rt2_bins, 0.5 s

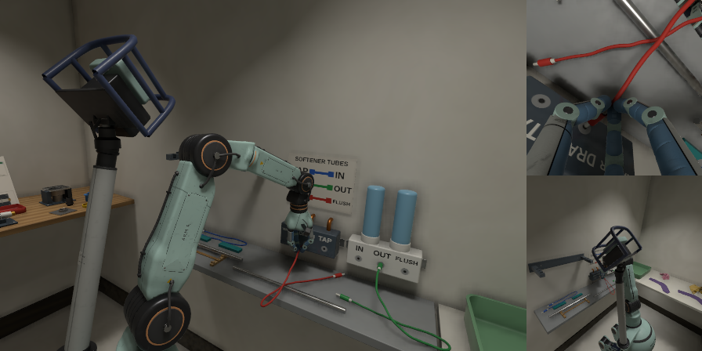R 456 -135 113, 13 0 -99, -21 98 -3, 1, tips 0 -13 148, 5 5 147, -5 3 148. Base. Camera -346 -463 542, 84 51 -19, 52 -85 4

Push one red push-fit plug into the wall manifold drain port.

0 128 128 128 128 128 128 234 128 128 128 128 128 128 128 128 128 128 128 128
